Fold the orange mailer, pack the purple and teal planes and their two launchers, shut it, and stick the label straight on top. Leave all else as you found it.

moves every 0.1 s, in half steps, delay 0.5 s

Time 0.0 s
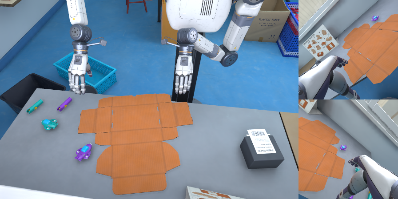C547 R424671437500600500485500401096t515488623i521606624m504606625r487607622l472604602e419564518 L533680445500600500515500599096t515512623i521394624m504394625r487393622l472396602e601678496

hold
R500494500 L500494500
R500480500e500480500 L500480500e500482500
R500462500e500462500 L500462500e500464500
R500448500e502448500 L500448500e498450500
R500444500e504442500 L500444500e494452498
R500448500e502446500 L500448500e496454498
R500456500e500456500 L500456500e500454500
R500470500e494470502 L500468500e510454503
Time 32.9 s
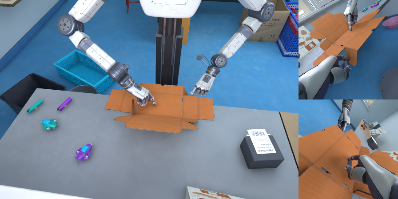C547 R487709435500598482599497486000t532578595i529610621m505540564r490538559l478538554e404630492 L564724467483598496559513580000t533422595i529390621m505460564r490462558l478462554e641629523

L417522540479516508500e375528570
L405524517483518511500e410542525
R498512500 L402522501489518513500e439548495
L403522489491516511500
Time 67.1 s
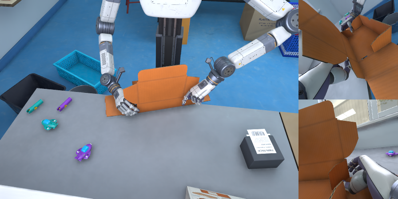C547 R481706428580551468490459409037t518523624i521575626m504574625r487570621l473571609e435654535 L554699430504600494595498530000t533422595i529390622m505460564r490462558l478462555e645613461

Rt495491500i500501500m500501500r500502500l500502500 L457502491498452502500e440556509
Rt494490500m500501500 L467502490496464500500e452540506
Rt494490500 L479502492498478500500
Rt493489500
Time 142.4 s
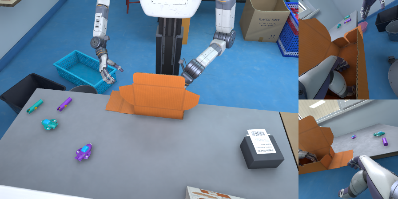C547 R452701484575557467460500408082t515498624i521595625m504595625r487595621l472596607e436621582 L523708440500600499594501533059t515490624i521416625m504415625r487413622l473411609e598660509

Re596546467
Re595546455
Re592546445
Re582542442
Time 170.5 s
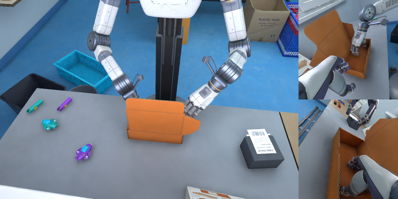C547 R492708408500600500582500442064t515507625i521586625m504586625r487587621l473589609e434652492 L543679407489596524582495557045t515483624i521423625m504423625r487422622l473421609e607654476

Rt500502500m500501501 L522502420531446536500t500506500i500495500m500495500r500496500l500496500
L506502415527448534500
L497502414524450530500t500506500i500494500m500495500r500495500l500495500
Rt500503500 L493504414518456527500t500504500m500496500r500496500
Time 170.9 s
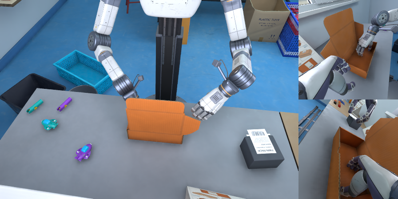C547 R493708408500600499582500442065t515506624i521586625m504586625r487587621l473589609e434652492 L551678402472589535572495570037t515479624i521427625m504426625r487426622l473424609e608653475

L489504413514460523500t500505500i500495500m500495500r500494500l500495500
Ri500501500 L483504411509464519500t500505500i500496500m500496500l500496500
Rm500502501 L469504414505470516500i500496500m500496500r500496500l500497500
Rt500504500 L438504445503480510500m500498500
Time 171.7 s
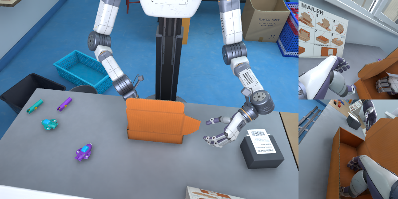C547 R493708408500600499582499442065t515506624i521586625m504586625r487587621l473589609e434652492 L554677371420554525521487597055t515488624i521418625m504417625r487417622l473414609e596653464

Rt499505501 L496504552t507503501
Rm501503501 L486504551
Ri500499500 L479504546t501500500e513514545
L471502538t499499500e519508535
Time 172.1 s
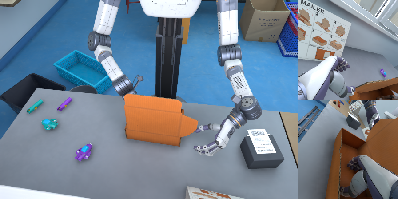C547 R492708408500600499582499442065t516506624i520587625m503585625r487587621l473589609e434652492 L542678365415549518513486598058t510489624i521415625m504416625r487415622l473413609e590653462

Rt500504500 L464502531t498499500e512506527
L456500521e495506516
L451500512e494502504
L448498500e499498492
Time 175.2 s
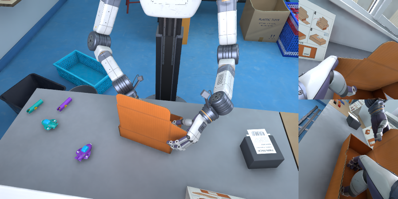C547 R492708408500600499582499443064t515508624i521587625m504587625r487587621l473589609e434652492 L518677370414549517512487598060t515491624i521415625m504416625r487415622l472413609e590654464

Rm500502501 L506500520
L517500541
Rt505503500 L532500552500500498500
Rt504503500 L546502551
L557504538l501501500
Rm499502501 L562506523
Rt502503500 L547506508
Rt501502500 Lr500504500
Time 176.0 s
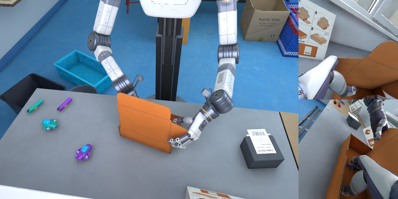C547 R492708408500600499582500443064t516508625i521587625m504586625r487587621l473589609e434652492 L519677374414549517512486598060t515491624i521415625m504416625r487415622l472413609e592655467

Rt500502500m499500501 Lm500502500
Lr501505499
Rt499502500 Lm500503500
L519502491502504500500
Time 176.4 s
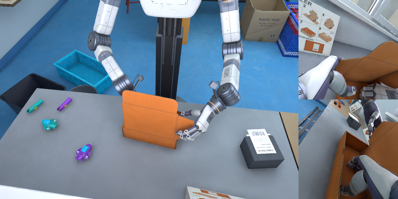C547 R493708408500600499582499443064t518508625i521587625m505588626r487587621l473589609e434652492 L529677382415549517512487598060t515491624i521415625m504414625r487412622l473413609e600656475

Rt498502500 L552502478502514500500r500505500
Rm498500500 L577502460502520500500
Rt497501500m498499500 L582502446500522500500m500503500r499499501
L559500429500516500500m500501500r500497500
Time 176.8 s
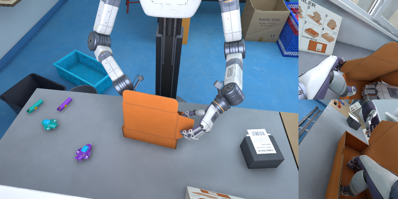C547 R493708408501600499582499443065t518508624i521587625m505588626r487587621l473589609e434652492 L532678382415549517512487598060t515491624i521415625m504414625r487413622l473413609e602656476

L524498416500510500500m500499500r500497500
Rt497502501 L491500406
Rm500499501 L476500400
L463502413500500498500
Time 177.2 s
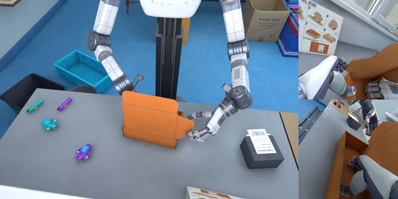C547 R493708408501600499582499443065t517508624i521587625m504588626r487587621l473589609e434652492 L540678379416549524519486597060t515491624i521415625m504416625r488418621l473413609e605653471

L443502434
Rt497500499i500499500 L433504465
Rt498504499i500497500m500499500 L433502491
Rt499508499i500494500m500497499 L455502513
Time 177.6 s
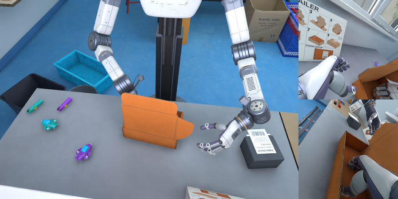C547 R493708408500600499582499443065t516507624i521587625m503587625r487587621l473589609e434653492 L547678367418549530527487595059t515491624i521415625m504417625r488415621l473413609e602645454

Rt499509500i500496500m500497500 L480502530
Rt498506500i500499500m500497500 L503504538
Rt498504500i499500500m500500501 L513504543
Rt498503500 L513504545
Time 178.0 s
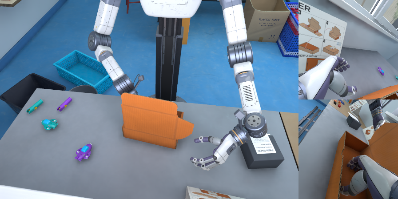C547 R493708408500600499582500442065t517507625i521587625m504587625r487587621l473589609e434653492 L537677352418549531528487595060t515491624i521415625m504416625r488415621l473413609e591637439

Rt498502500i500501500 L510504547
Rt498501500m500501500 L502504548t500501500
L492506549
L479504546t501504500
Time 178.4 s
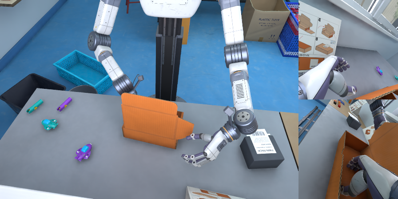C547 R493708408500600499582500442061t517508624i521584625m504585625r487587621l473589609e434652492 L532677356419550530527487595060t515491624i521415625m504416625r488415621l473413609e591641445

Rt498501500i500502500 L469502540t502505500
L458500533t502506500
L452500526t503506500
L447500516t503506500
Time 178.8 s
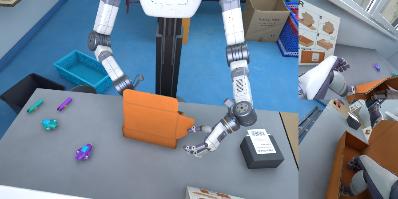C547 R493708408500600499582499442062t517508624i521584625m504585625r487587621l473589609e434652492 L534678365419550530527487595057t514488624i521415625m504416625r488415621l473413609e597647454

Rt498500500 L444498504t504505500
L445498492
L446500482
L454500473
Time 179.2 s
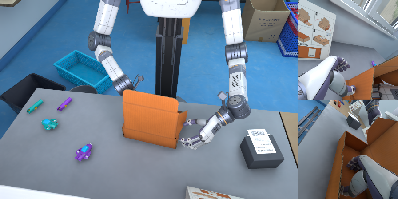C547 R493708408500600499582499442062t517508624i521584625m504585625r487587621l473589609e434652492 L530678373419550530527487595057t513488624i521415625m504416625r488415621l473413609e598651461

L460502471t502499500
L469502468t502497501
R496516502 L476504470t501496501e488484469
L484504473t501495501e494484472
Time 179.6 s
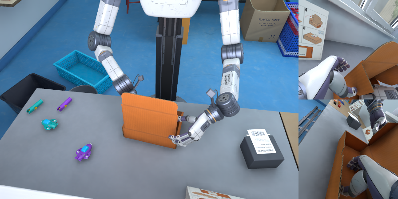C547 R493708408500600499582499442062t517508624i521584625m504585625r487587621l473589609e434652492 L520677376419549531528487595063t515494624i521415625m504416625r488415621l473413609e593652461

L490504477t501495500
L493504483t500495500
Lt500495500
Lt500495500
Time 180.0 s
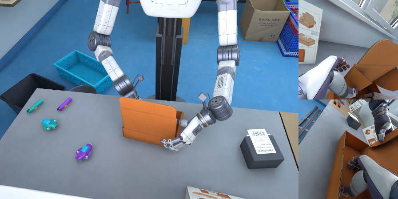C547 R493708408500600499582499442062t517508624i521584625m504585625r487587621l473589609e434652492 L512677371418549531528487595065t516496624i521415625m504416625r488415621l473413609e587650456

Lt499494500
hold
hold
Lt499495500
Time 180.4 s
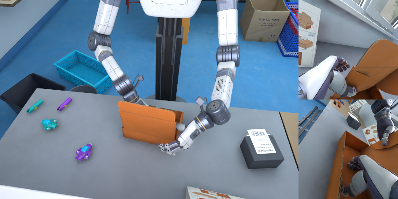C547 R493708408500600499582499442062t517508624i521584625m504585625r487587621l473589609e434652492 L510677367418549531528487595063t516493625i521415625m504416625r488415621l473413609e586648452

hold
hold
hold
Lt498495499
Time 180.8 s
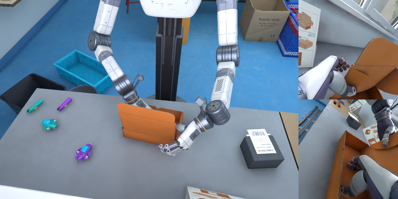C547 R493708408500600499582499442062t517508624i521584625m504585625r487587621l473589609e434653492 L510677366418549530528487595061t516492625i521415625m504416625r488415621l473413609e585648451

hold
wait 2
Lt498497500
hold
hold
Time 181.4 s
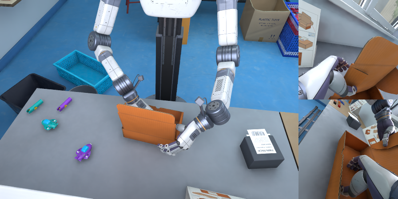C547 R493708408500600499582499442062t517508624i521585625m504585625r487587621l473589609e434653492 L510677366418549530527487595059t516490624i521415625m504416625r488415621l473413609e586648451

hold
L507502508
L516500527
L533500540t499498501
L547502543
L559504532
L567506517t501500500
L556504504t501501500
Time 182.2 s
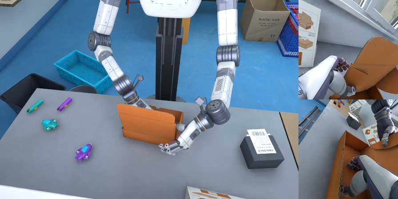C547 R493708408500600499582499442062t517508624i521585625m504585625r487587621l473589609e434653492 L510677367418549530527487595059t514490624i521415625m504416625r488415621l473413609e586648452

L532504500t501502499
hold
hold
Lt500501500
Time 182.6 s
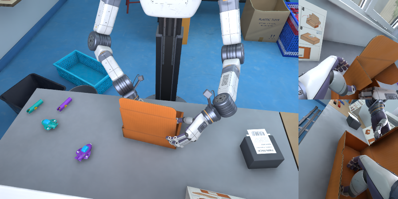C547 R493708408500600499582499442062t517508624i521585625m504585625r487587621l473589609e434653492 L520677375418550530527487595057t514488625i521415625m504416625r488415621l473413609e594651460

hold
hold
L500504496
L500504494
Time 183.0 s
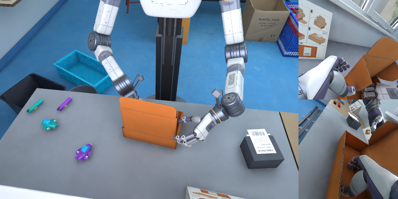C547 R493708408500600499582499442062t517508624i521585625m504585625r487587621l473589609e434653492 L526678376418549530527487595059t515490624i521415625m504416625r488415621l473413609e598651462

hold
hold
hold
L524478476499502486500t501498500i500501500r500501500l500501500
L545448458498506472500t501499500r500503500l500503500
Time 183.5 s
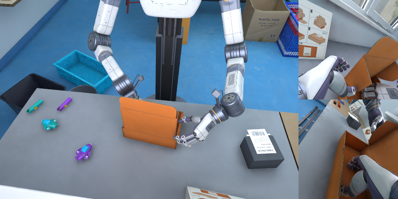C547 R493708408500600499582499442062t517508624i521585625m504585625r487587621l473589609e434653492 L526678376418549530527487595060t514491624i521415625m504416625r488415621l473413609e598651462

L541410453496510450500t501493500i500504500m500502500
L512394469495512436500t500495500i500505500m500505500r500504500l500504500
L486382479491512429500i500505500m500505500r500504500l500503500
L477386488487512431500t500497500m500501500r500505500l500505500
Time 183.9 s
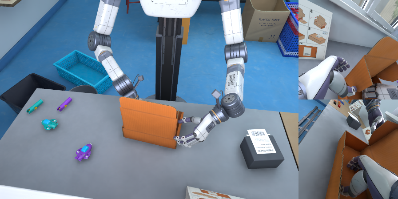C547 R493708408500600499582499442062t517508624i521585625m504585625r487587621l473589609e434653492 L526678375418549530527487595060t514491624i521415625m504416625r488415621l473413609e598651461

L468400496484510445500t501486498i500507499m500503499r500505500
L458416507479508459500t500496500i500505500m500505500r500505500l500504500
L447438516474506474500t499497500i500504500r500505500l499504500
L436456523467504484500t499499501i500503501m500504501r500505500l499504500
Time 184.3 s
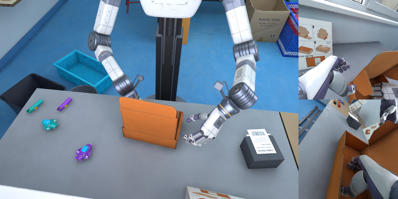C547 R493708408500600499582499442062t517508624i521584625m504585625r487587621l473589609e434652492 L533664369437570533528481594052t515486624i521419625m504418625r488418621l473417609e604641449

L426482526464502497500i500504500m500505500r500504500l500505500
L418498528460502503500t500497500i500504500m500505500r500505500l500505500
L414510531461502509500t500496500i500505500m500506500r500505500l500505500
L416514530461502511500t500496500i500504500m500505500r500505500l500505500
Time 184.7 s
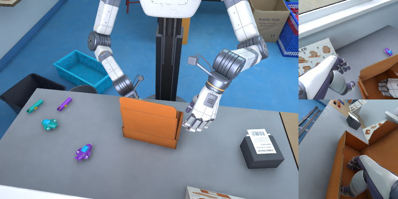C547 R493708408500600499582499442062t517508624i521584625m504585625r487587621l473589609e434653492 L528645368470592527526481595037t516477623i521426625m504423625r488425621l473422609e601628435

L441512521475500508500i500505500m500505500r500505500l500505500
L475506510488500505500t500491500i500510500m500506500r500505500l500505500
L498502502t500496500i500505500m500505500r500505500l500505500
L504504506t500496500i500505500m500506500r500505500l500505500
